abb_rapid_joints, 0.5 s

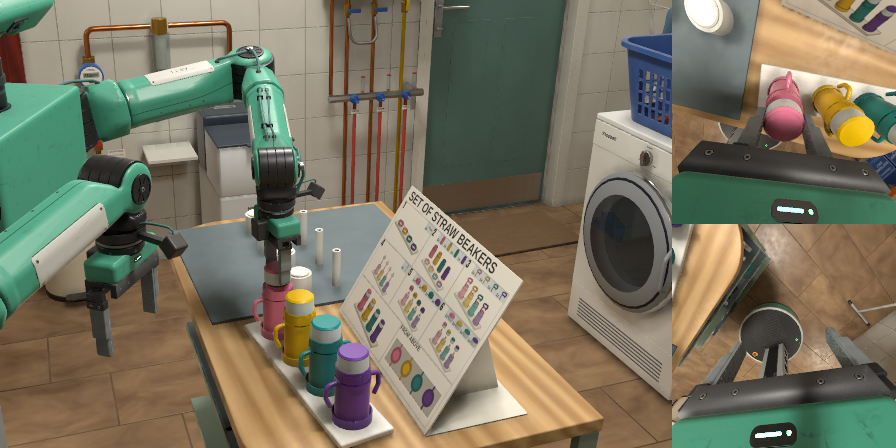R joints 99 68 -81 140 -74 99 -94, 362 -269 269, 0 0 -100, -21 -98 0, 110. L joints 100 40 -107 117 92 -77 -71, 500 147 147, 1 0 -100, 55 -83 1, 49. Torso joints 647. Base. Camera 736 -1224 873, -8 91 -41, 99 10 2
T_ROB_R: MoveAbsJ [99.4,67.7,-80.8,140.0,-74.1,98.7,-94.3], vmax, fine, tool0;
T_ROB_R: g_MoveTo 110.0;
T_ROB_L: MoveAbsJ [99.8,40.2,-106.6,116.9,91.5,-77.2,-70.7], vmax, fine, tool0;
T_ROB_L: g_MoveTo 49.3;
Set_torso [647.3];
Set_base [0.0,0.0,0.0];

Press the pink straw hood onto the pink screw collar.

T_ROB_R: MoveAbsJ [99.4,67.6,-80.9,139.9,-74.2,98.7,-94.3], vmax, fine, tool0;
T_ROB_L: MoveAbsJ [97.9,39.9,-107.4,116.4,89.5,-76.0,-70.5], vmax, fine, tool0;
T_ROB_L: g_MoveTo 39.3;
